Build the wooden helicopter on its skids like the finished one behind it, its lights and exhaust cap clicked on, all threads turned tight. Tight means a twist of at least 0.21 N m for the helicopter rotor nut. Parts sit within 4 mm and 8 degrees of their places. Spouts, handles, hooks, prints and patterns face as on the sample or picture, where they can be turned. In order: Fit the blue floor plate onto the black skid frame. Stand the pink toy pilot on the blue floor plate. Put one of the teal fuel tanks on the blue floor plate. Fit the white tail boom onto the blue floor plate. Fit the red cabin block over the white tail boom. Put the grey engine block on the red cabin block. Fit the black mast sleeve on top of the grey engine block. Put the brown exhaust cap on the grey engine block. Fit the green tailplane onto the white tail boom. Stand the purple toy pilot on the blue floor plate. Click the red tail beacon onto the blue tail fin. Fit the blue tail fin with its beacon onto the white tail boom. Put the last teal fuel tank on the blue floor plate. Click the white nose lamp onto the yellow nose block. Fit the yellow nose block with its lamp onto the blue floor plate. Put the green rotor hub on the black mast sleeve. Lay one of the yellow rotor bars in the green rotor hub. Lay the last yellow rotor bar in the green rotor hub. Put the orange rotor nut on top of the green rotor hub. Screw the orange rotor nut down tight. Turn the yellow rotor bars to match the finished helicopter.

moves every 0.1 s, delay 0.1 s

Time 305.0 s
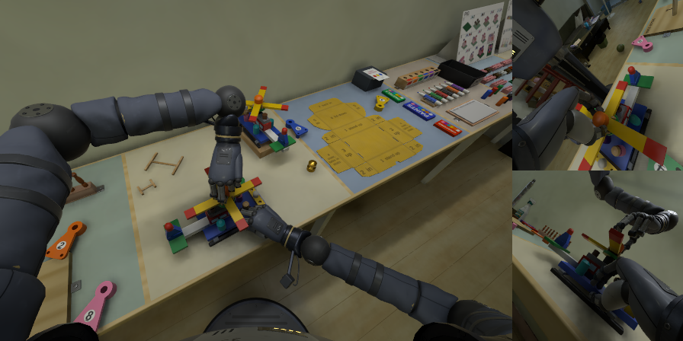C552 R493647315433564538444423531011t515534624i524560626m506562625r490540566l478539559e605619252 L481616324499600499509501600024t514473624i523434625m505434625r490457556l478458551e421557312 E500552

Rm501497500
Ri499498500m501496500
hold
Ri499498499m500495499 L500500500500500499500t502486496i499507498m500507497
Ri499497499m499494499 Lt500499500i500501500m500501500
Rm499493499 Lt500501500i500499500m500499500
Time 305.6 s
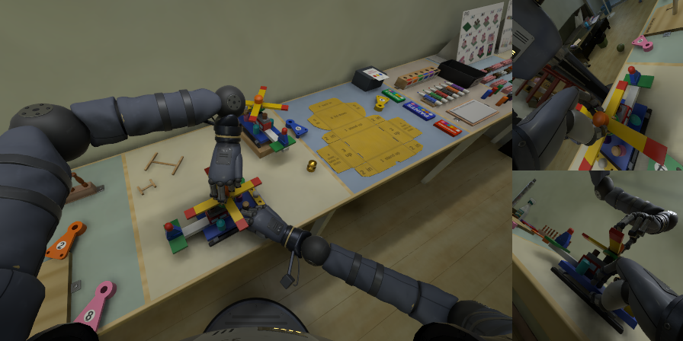C552 R493647315433564538444423531012t515534624i524561626m507562626r490540566l478539559e606619252 L481616323500600499509501600025t515474624i524434625m505434625r490457556l478458551e421558312 E500552

Rt499500500 Lt499502500i500497500m500497500
Ri500497499m500493498 L499500501t500502500i500496500m500496500
Rm500492498 Lt500505500i500494500m500494500r500501502l500501501
Ri500497499 Lt500505500i500496500r500501504l500502504
Ri500497499 Lt500503500m501497500r500502508l501503504
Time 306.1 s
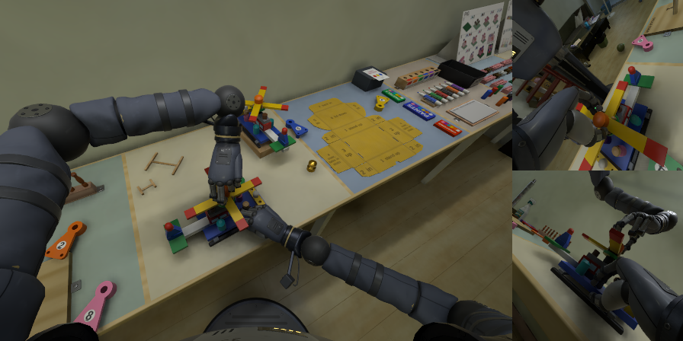C552 R493647316433564538444423531012t515534624i524560625m507561626r490540566l478539559e606619252 L481616323500600499509501600037t515479624i524427625m505427625r490458557l478459552e420558312 E500552

Rm499491497 Lr500501506l501501505
hold
Lr500500502l500500503
Rm499491497 L500500501r500500502
Rm500490496 Ll500500502
Rt500501500 Lr500500502
L500500501500498500500
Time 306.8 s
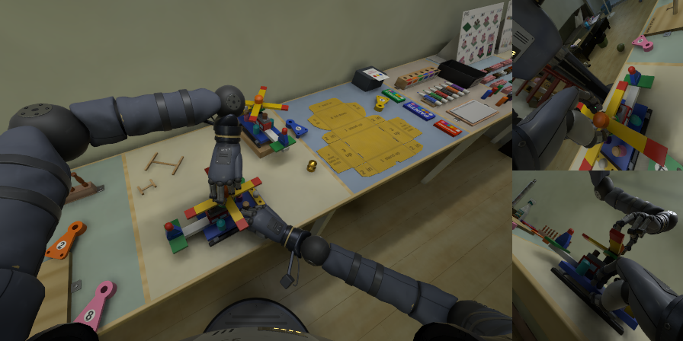C552 R493647315433564538444423531012t515534624i524559625m506561626r490540566l478539559e605619252 L481616323500600499509501600038t515480624i524427625m506426625r490459565l478461558e420557312 E500552

Rm499489496 L500500501500492500500
R500509500 L499500500500482500500i500499500
Rt499502500i499497500 L498501500500469500500e477500491
L499501501500458500500
Rm499488496 L499500501500450500500
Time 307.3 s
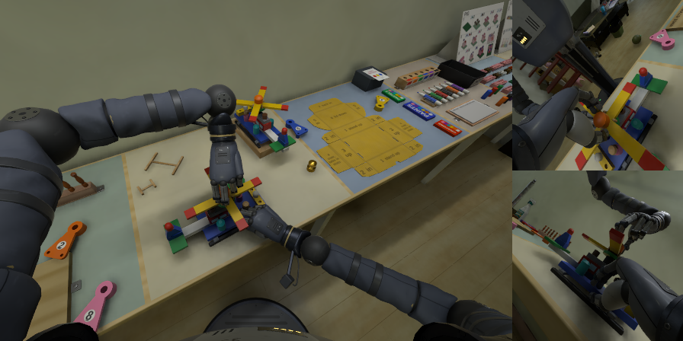C552 R492648316433564538444423531011t515534625i524559626m506561626r490540566l478539559e605619252 L481616323500600499474501597039t515480624i524426625m506426625r490460566l478461559e411558308 E500552

L499500500500446499500e457501475
L499501500500445499500
Rt500502499i500498499m500488495 L499501500500446499500e461492471
Rm500488495 L500501500500451499500
L500500501500455500500e477481480
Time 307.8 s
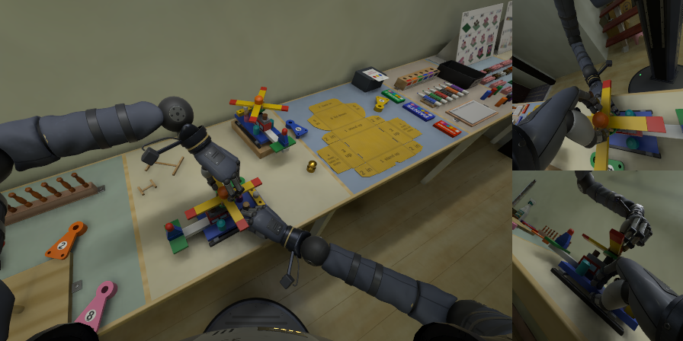C552 R493648316433564538444423531011t515534625i524559626m506561626r490540566l478539559e606619252 L481616323500600500405500531039t515480624i524426625m506426625r490460566l478461559e391556294 E500552

Rm499487495 L500500501500460500500
Rt500503499 L500500500500464499500
Ri499499499m499487494 L500500500500466499500e495487493
L500500500500467500500
L501500501500467500500
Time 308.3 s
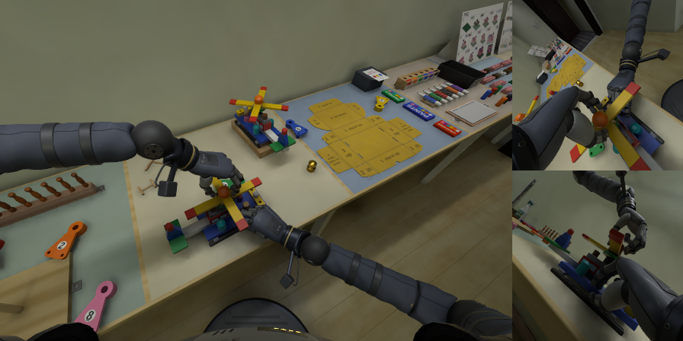C552 R493647316433564538444423531011t515534624i524559625m506560626r490540566l478539559e606619252 L481616323501600500405501468039t515480624i524426625m506426625r490460566l478461559e386549288 E500551

L501501501500466500500
Ri500499500 L500501502500464500500
Rm500486494 L500501502500458500500
L501500502500453500500e526511525
Rt500503500m499486494 L501500502500449500500
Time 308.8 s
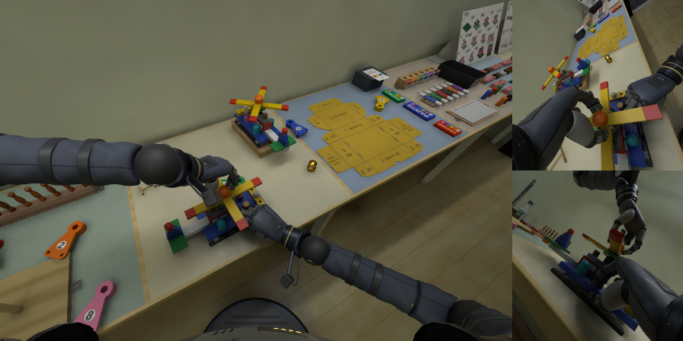C552 R493647316433564539444423531011t516534624i523559625m507560626r490540566l478539559e606619252 L482616323500600500454500411039t515480624i524426625m506426625r490460566l478461559e392554294 E500552

Ri501499500 L501501502500446500500
L501501502500444500500e554516533
Rt499503499 L501501502500444501500e557496532
Rm499485494 L500501501499449502500e553477526
L500500501499456502500e544472518
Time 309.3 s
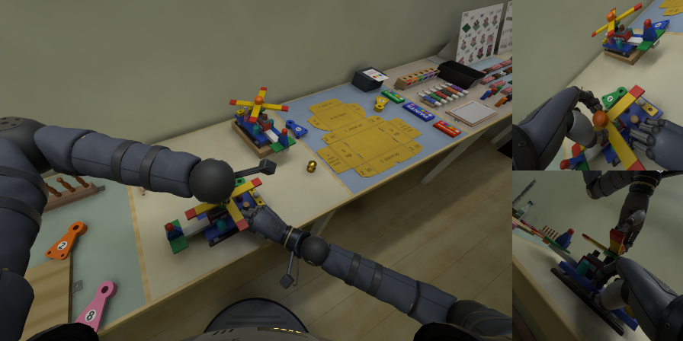C552 R493647316433564538444423531010t515534625i524559625m506560625r490540566l478539559e605619252 L482616323501600501550501413039t515480624i524426625m506426625r490460566l478461559e418555311 E500552

Ri499499500e498499500 L499500502499468501500e530476510
L499501501500481501500t500496500i500502500m500503500e519482505
L499500501500491500500t500495500i500504500m500505500e509487502
Rm500485493 Lt500495500m500505500e505490500
Lt500496500i500504500m500505500
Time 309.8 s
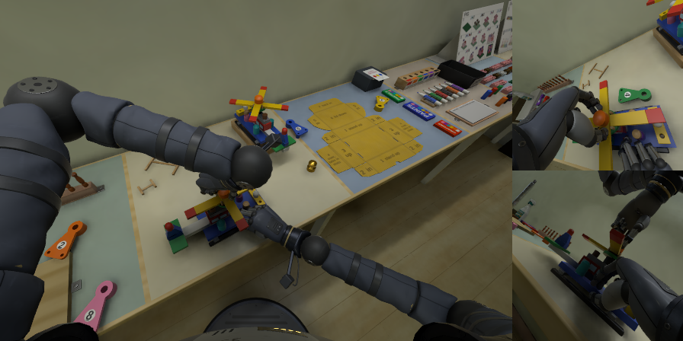C552 R492648315433564538444423531010t515535624i524559626m506560626r490540566l478539559e605620252 L482616323499600502581501442032t515477624i524429625m506430625r490460566l478461559e427546314 E500551

L500501501499500500500t500497500i500504500
Lt501500500i500499500m500501500
Rt498503499 Lt501489497i499504499m500506497r500500499
Lt502477492i499510497m500512495r500500497l500500497
Rt498503499 L500501501500501500500t503470489i498515496m499515494l501500497
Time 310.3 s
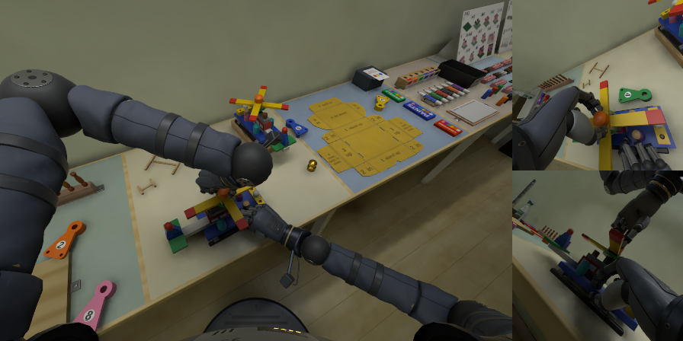C552 R493646316433564538444423531010t516534624i524559626m508559625r490540566l478539559e606619252 L482615323499600501581501442026t515473624i523431625m506432625r490460566l478461559e427545314 E500552

L500500501500505500500m499515494r500500497
Rt497503499m497486494 L499500501500510500500t502478493i498511497m499513495r500500497l501499498
L499500501500520500500t502480494i499510498m500512496l501499498
Ri500500499 L499500501500530500500t501483495i499509498m501510497r500500497l500500498e482486494
L499501501500539500500t501485495i499508498m501509497r500500497l500500498
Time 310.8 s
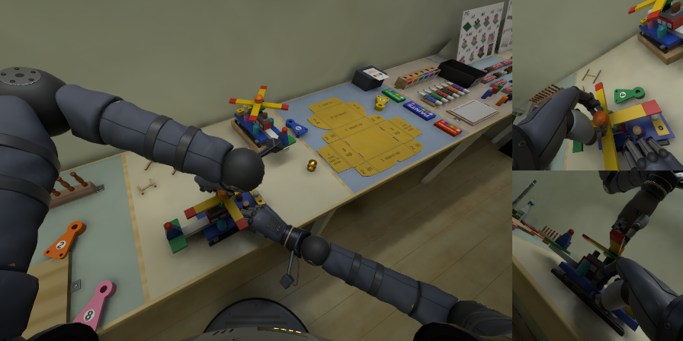C552 R492647315433564538444423531009t514535624i523559625m505559625r490540566l478539559e605619252 L482616323500600501561501421024t516472624i524432625m506433625r491460561l479460555e422543312 E500552

L499501501500544500500t500487496i499506498m500507497l500500498
Rt500502500 L500501501500546500500t500488497i499505499r499499497l500499498e460490480
Ri500500501m500486495 L500501501500546500500m500507498l500499498
L499501501499546500500t500485496i499507498m500508497e459491473
L499501501499546500500t501484496m500509497r500499499l500499499
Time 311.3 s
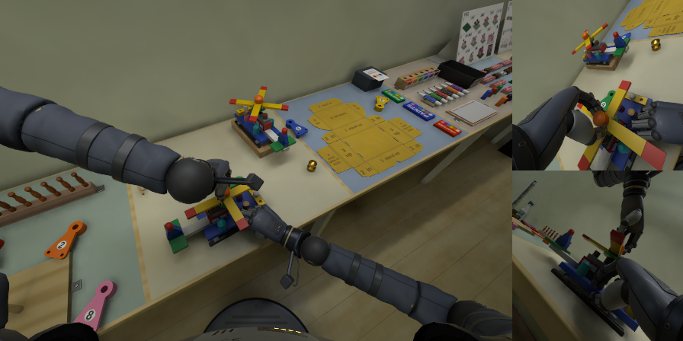C552 R492647315433564538444423531009t514535624i524559625m505559625r490540566l478539559e605619252 L482616323500600501481501402025t515472624i523432625m506433625r490459557l479459551e402537301 E500552

Rt500502499 L500501501500547500500t501482495i499509498m500510497e470488474
Rt501502499m501487495 L500502501499546500500t501481494i499510498m500511496r500499499
L500501501499537499500t501479493i499511497m500512495r500499499e495478488
Rt501501500 L500501501499526499500i499510497
Rm499487495 L501501500500521499500t500483495i499508498m500510497r500499499
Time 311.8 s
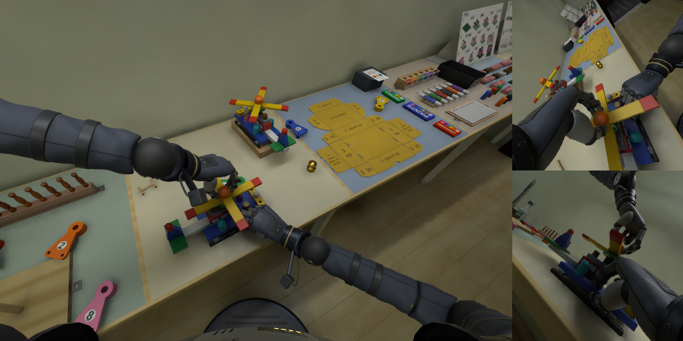C552 R493647316433563539444423531009t516535624i524559626m507559625r490540566l478539559e605619252 L481616323500600500420500440024t515472624i524433625m506433625r490458556l478458551e394527292 E500552

L501502499499521500500t500488497i499505499m500507498
L500501501500519500500t501487497e527467504
Rt499501499m499488495 L500501502500514500500t503486496i499506499m501509497e511488502
L500501502500512500500t502484495i499507498
R500510501 L500501501500512500500t502483495
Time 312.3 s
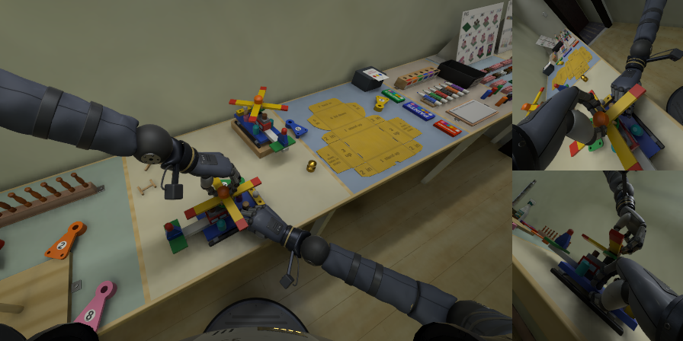C552 R492647316433563538445423531009t516535624i524559626m506559625r490540566l478539559e605619252 L481616323501600501407501464025t515473624i524433625m506433625r490457556l478458551e402517293 E500552

Rt499501500 L500501501500512500500t501484495m500508497
L500501501500511500500t500489497i499504499m500506498
Rm499489495 L500501501500511500500t500488497e487527499
Rt498501500 L500501501499511500500t501487497i499505499m500507498
Rm499489495 L500501501499513500500t501484496i499506499m500508497e493525501
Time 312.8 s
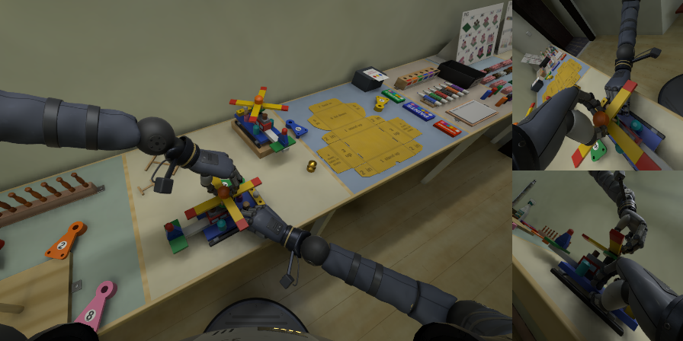C552 R493647316433564538444423531009t515535624i524559626m506559625r490540566l478539559e605619252 L481616323501600500401501487025t515473624i523433625m506433625r490457556l478458551e393533293 E500552

L500502501500524500500t501486496
Rt499500500m500489496 L500502501500538500500t501485496
L500502501499545500500t501484495
L500502501499547500500t501483495i499507498m500509497e527517523
Ri500500499 L501502501500547500500t501482495
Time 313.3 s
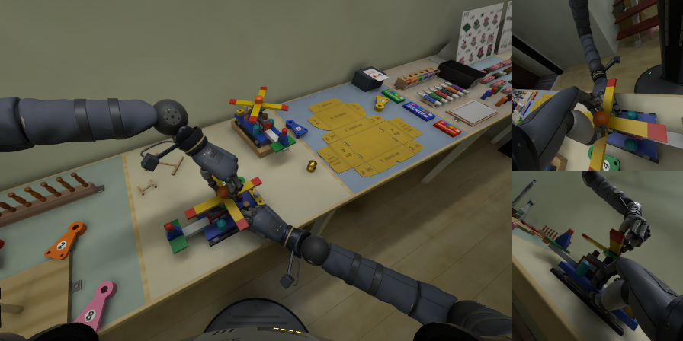C552 R493647316433564538444423531010t515535624i524559626m507559625r490540566l478539559e605619252 L481616323501600499410501544024t515472624i523433625m506433625r490457556l478458551e395545297 E500552

L501502501500547500500t501483495e535506523
L500501501500547500500
L501502501500546501500e538501519
Rt498499500 L501502501500542501500
L501501501500537501500e531497512
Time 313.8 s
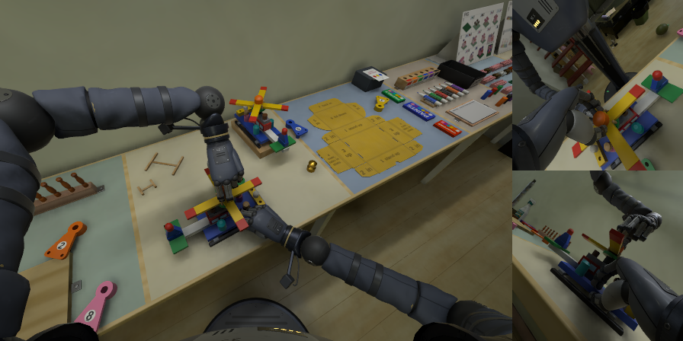C552 R493647316433564538444423531010t515535624i524559625m507559625r490540566l478539559e605619252 L481616324501600499475501597024t515473624i524433625m506433625r490457556l478458551e413549309 E500552

Rm499488496 L500501501500526501500e523493508
L500502500501516501500
L500502501501508501500
L500501501
hold
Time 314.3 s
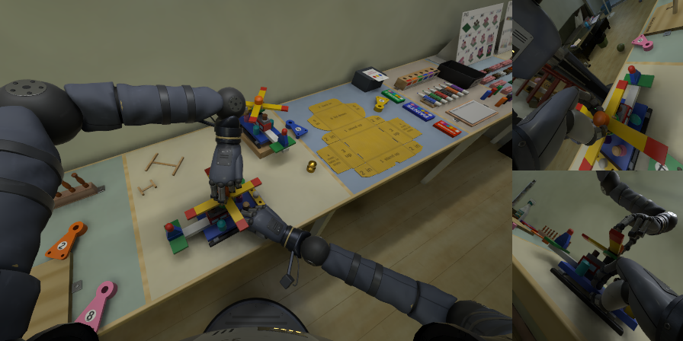C552 R493648316433564538444423531011t515534624i524559625m507559625r490540566l478539559e605619252 L482617324500600499510501600024t515473624i524433625m506434625r490457556l478458551e423548313 E500552

hold
Rt499501500m498489496 L500501501500500500500
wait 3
Rt500501500 Lt500486496i499505499m500506498
Rt501501500 Lt500495499i500502500m500502500
Lt500501500i500499500m500499500
Ri500500501 Lt500502500i500498500m500498500
Lt500503500i500497500m500497500
Lt500504500i500496500m500496500
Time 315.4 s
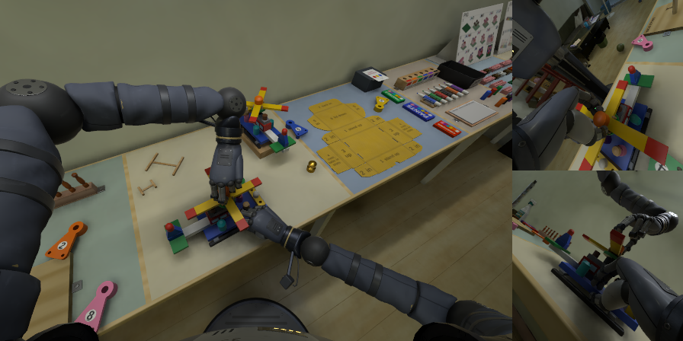C552 R492648315433564538444423531010t515534625i524560625m505559625r490540566l478539559e605619252 L482617324500600499510501600029t516475624i524431625m506432625r490457556l478458551e423548313 E500552

Rm500489497 Lt500504500m500495500r500501502l500501501
Rt501501500 Lr500502506l501502505
Li500499500r500501504l500502504
Li500499500r500501507l501502504
Rm501490496 Ll500501504
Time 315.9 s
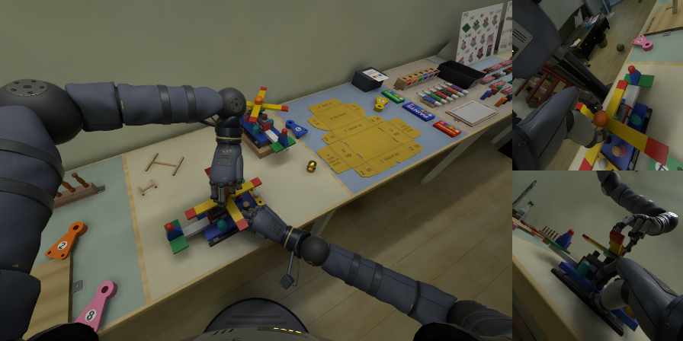C552 R492648315433564538444423531010t515535625i524560626m505559626r490540566l478539559e605619252 L482617324500600499510501600037t515479624i524428625m506427625r490459560l479460555e423548313 E500552

L499500501r500501505
Ll500500503
Le501496500
Rt498500499m499490496 L500500501
L500500501500495500500
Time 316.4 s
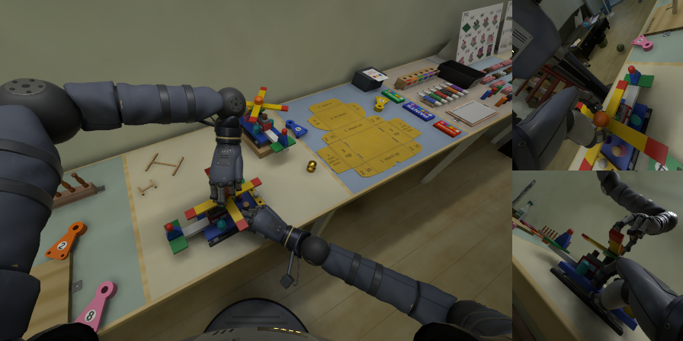C552 R493647316433564539444423531010t516535625i524560626m507559625r490540566l478539559e605619252 L482616324500600499510501600038t515480624i524427625m506426625r490460566l478461559e423547313 E500552

L499500502500487500500
L498500501500475500500
Rt498500500 L499501501500464500500e473500490
L499501501500454499500
Ri500499499 L498500501500448499500e458496479
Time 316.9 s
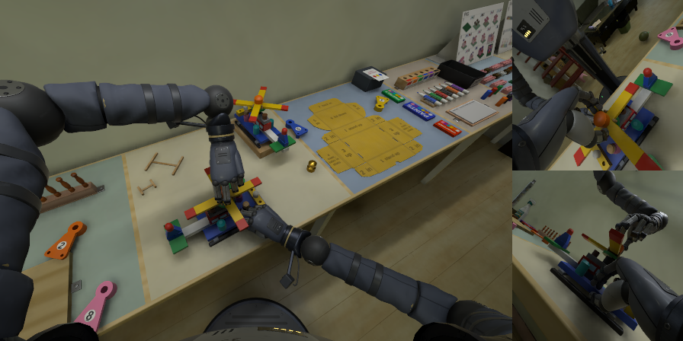C552 R493648316433564538444423531010t515534624i524560626m507559625r490540566l478539559e605619252 L482616324500600499466500594038t515480624i524427625m506426625r490460566l478461560e411547308 E500552

L498500500500445499500
Rm498490496 L499500500500445500500e459489472
L499501500500448499500
L500500501500453499500e477478478
Ri500501500m500493497 L500500501500461500500
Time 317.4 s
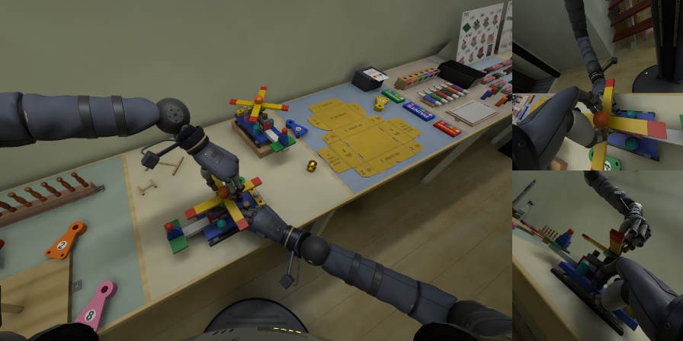C552 R493647316433564538444423531010t514534624i524559625m506559625r490540566l478539559e606619252 L481616324501600500403501523038t515480624i524427625m506426625r490460566l478461560e393540295 E500552

Rt501505499i500499500m501496499r500500499l501500499 L501500501500474500500
Rt502507498i500498499r500500497l501500498 L501501501500484499500
Rm500496499l501500497 L499501501500488500500
Ri499497499r500500497 L499500501500489500500
Rr500501498l500501498 L500500501500488500500e511475501
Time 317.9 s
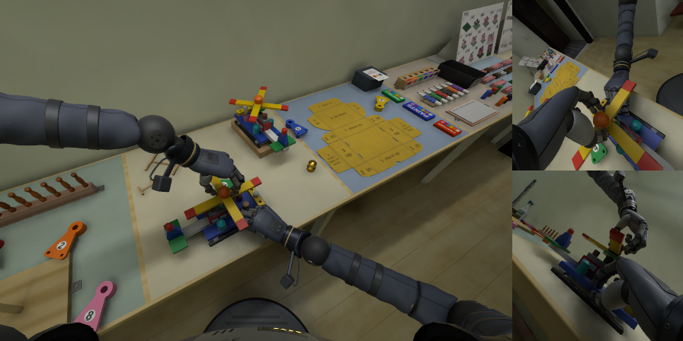C552 R493648315433564538444423531007t516538623i524560625m507561625r490540564l479539558e605619252 L481616323501600500401501484038t515480624i524427625m506426625r490460566l478461560e393532292 E500552

L500501501500488500500e518467502
L500501501500488500500
Rt500502500 L499501500499488500500e520472501
L499501499499487500500e503495499
L500501499499482500500
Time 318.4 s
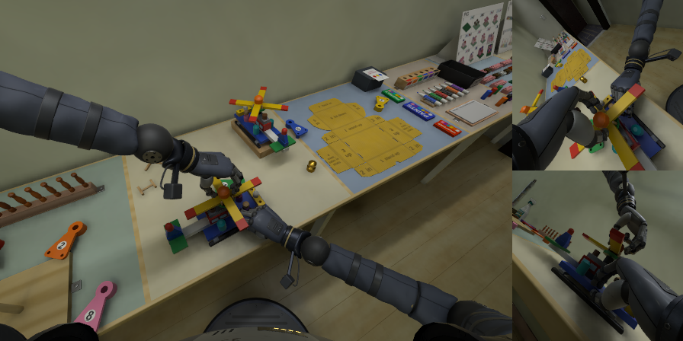C552 R492648315433564538444423531007t516539623i523560625m506562625r490541562l479540556e605619252 L481616323501600500408501461038t515480624i524427625m506426625r490460566l478461560e401518293 E500552

L500500502500475500500e464553495
L498500504501471500500e472555497
L498501503501469500500e486545501
L500501502500461500500
Rr500500499 L500501502500453500500
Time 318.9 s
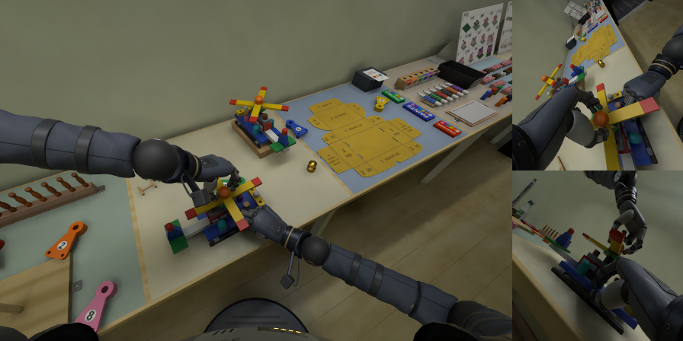C552 R493648315433564538444423531006t516539623i523560625m506562625r490541562l479540556e606619252 L481616323500600501438501421038t515480624i524427625m506426625r490460566l478461560e391542293 E500552

L501500502500448500500e536513531
L501501501500445500500e548510535
L501501501500444501500e556505534
Rl500500499 L500501501499445501500e555502528
L500501501499450501500e552492520
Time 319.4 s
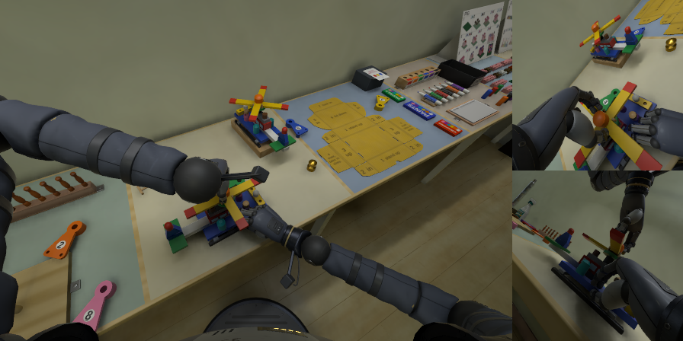C552 R493647315433564538444423531006t516539623i523560625m506562625r490541561l479540555e605619252 L482615323501600501533501406038t515480624i524427625m506426625r490460566l478461560e414546309 E500552

L500502500499457502500e546479514
L500501501499469502500e535475507
L500500502500480501500t500497500i500502500m500504500e522480503
L499501501500490500500t500496500i500504500m500505500
Lt500496500m500505500
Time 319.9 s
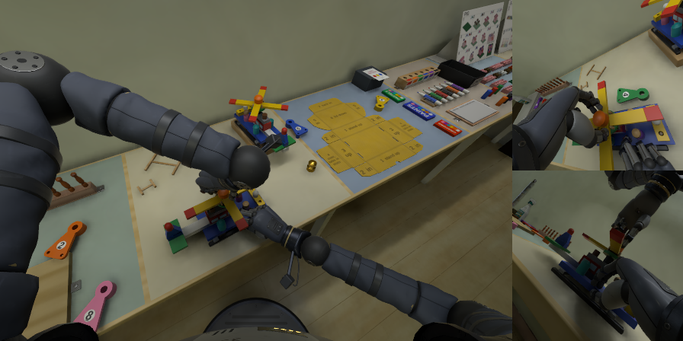C552 R493648315433564538444423531006t516540623i523560625m506562625r490541561l479540555e605619252 L482616323499600501581501441035t515478624i524428625m506428625r490460566l478461560e430538314 E500552

Lt499496500i500504500m500505499
Rr500501499 Li500504500m500500499
Lt500498500i500501500m500502499
Lt501486496i499507498m500508497r500500498l501500498
Lt503474491i498513496m499515495r500500497
Ll501500497
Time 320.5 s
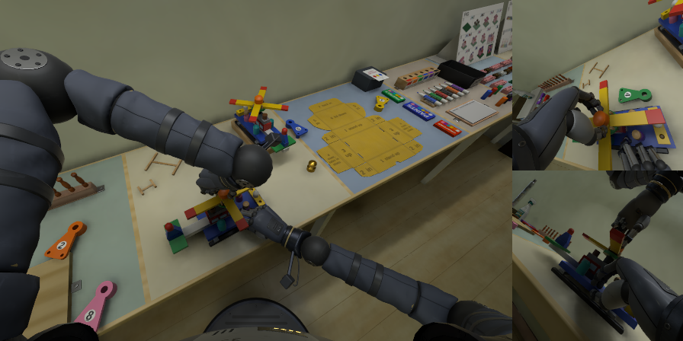C552 R493648315433564538444423531006t516540623i523560625m506562625r490542560l479540555e605619252 L482616323499600501581501442025t515472624i524432625m506432625r490460565l479461559e430538314 E500552

L500500501500505500500t502477492r500500497l501500497
L499500501500511500500t502478493r500500497
L499500501500520500500t502480494i498511497m501512496r500500497l500500498
L499500501499530500500t501482495i499510498m501511497r500500497l500500498e483488493
L499500501500539500500t501484495i499509498m500510497l500500498
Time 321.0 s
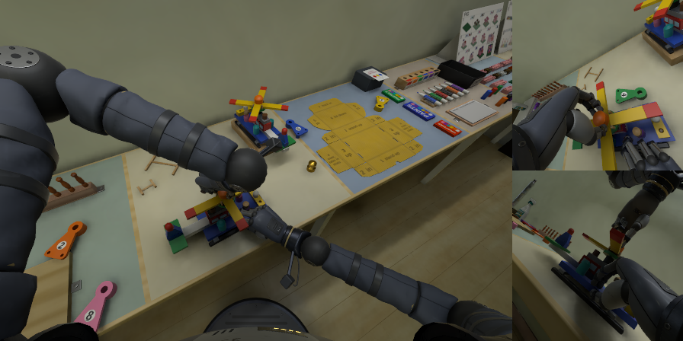C552 R493648315433564538444423531006t516540623i523560625m506562625r490542560l479540555e605619252 L482616323499600501566501425024t515472624i524433625m506433625r491460561l479461555e425535312 E500552

L499501501500544500500t500486496i499508498m500509497r500499497l500499498e467487486
L499501501500545500500t500487496i499506498m500508497
L499501501500546500500l500499499e458491478
L499501501499546500500r499499499l500499499
L500501500499546499500t501482495i499508498m500510497e456504473
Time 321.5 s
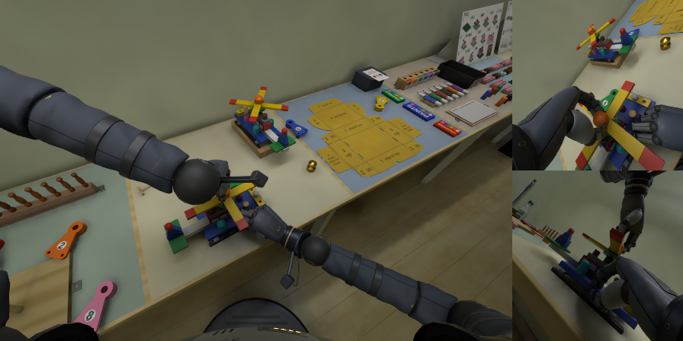C552 R493648315433564538444423531006t516540623i523560625m506562625r490542560l479540555e605619252 L481616323500600501498501400025t515473624i524433625m506433625r491459558l479460552e409531304 E500552

L499501500499547499500t502477493i498510498m500512496r499499499l500499499e457513472
L499501500499546500500m500512495r500499499l500499499
L500501501500536499500t502478493
L500501501500526499500t501481494r500498499
L500501500499521500500t501483495i499508497m500510496
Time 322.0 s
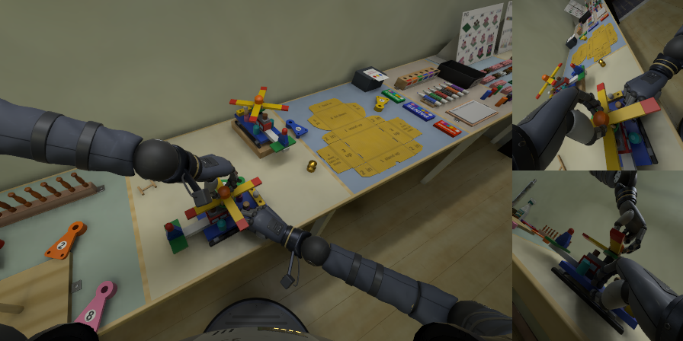C552 R493648315433564538444423531006t516540623i523560625m506562625r490542560l479540555e606619252 L481616323500600501426501433024t515472624i524433625m506433625r490458556l478458551e394530292 E500552

L500502500499520500500t501486496i499507498m500509497
L500501500500518500500t501488497i499506498m500508497e526468504
L499501501500515500500t502487497i499506499m500509497e513486503
L500501501500512500500t502485496
L500501501500511500500
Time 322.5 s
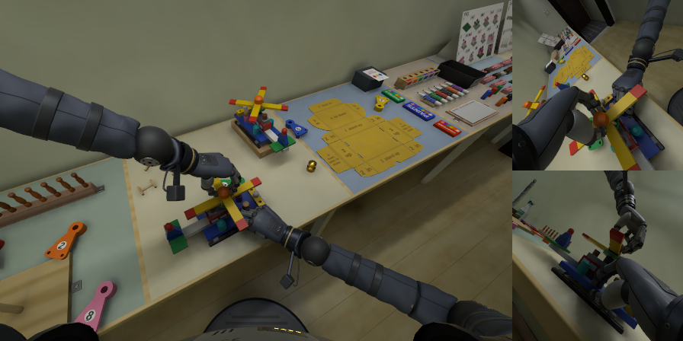C552 R492648315433564538444423531006t516540623i523560625m506562625r490542560l479540555e605619252 L481617323501600501407501464025t514473624i524433625m506433625r490457556l478458551e400518293 E500552

L500501501500512500500
L500501501499512500500t501486496m500508497
L500501501500511500500e487529499
L500501501500511500500
L499501501500512500500
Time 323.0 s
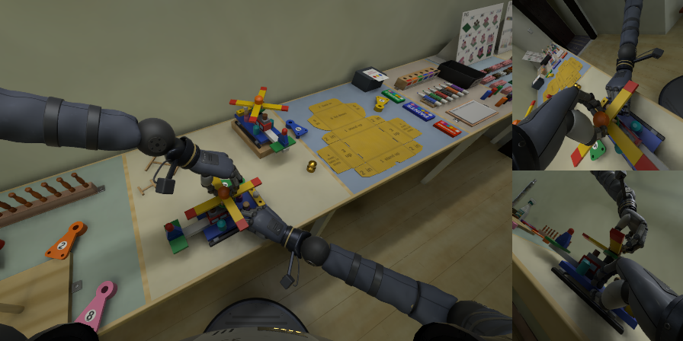C552 R493648315433564538444423531006t516540623i523560625m506562625r490542560l479540555e605619252 L481616323501600500401501484025t515473624i524434625m506433625r490457556l478458551e393533293 E500552

L499502501500523500500t502484495e496533504
L499501501500537500500
L499501502499545500500
L500501501499547500500t502482495i499509498m499511496
L500501501500547500500t501481494i499509497e532510524
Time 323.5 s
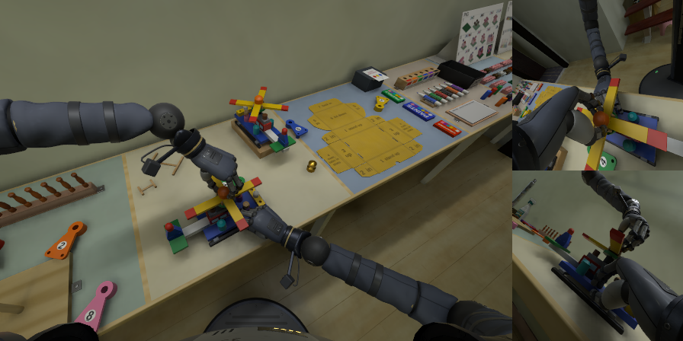C552 R493648315433564538444423531006t516540623i523560625m506562625r490542560l479540555e606619252 L481617324500600500406501534024t515472624i524433625m506433625r490457556l478458551e395546297 E500552

L500501501500547500500t501480494
L500501501500546500500t501481494e538502522
L500501501500546500500
L500501501500543501500
L501501501500537501500t501479494e533494513
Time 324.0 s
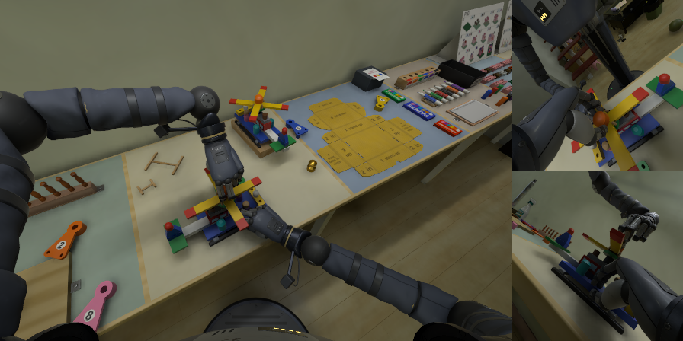C552 R493647315433564538444423531006t516540623i523560625m506562625r490542560l479540555e606619252 L481616324501600499466501594024t515473624i524434625m505434625r490457556l478458551e412549309 E500552

L500501501500527501500
L500501501501517500500
L500501501501508500500t500481494e507495502
hold
Lt499483495i498508498m501509497
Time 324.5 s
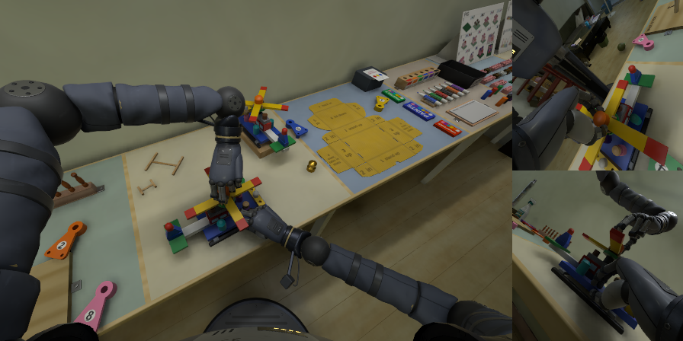C552 R493648315433564538444423531006t516540623i523560625m506562625r490542560l479540555e606619252 L482616324500600499510501600024t516473624i524433625m505434625r490457556l478458551e423547313 E500552

L500501501500500500500
hold
Lt498483495i499507498
hold
Lt498484496m500508497
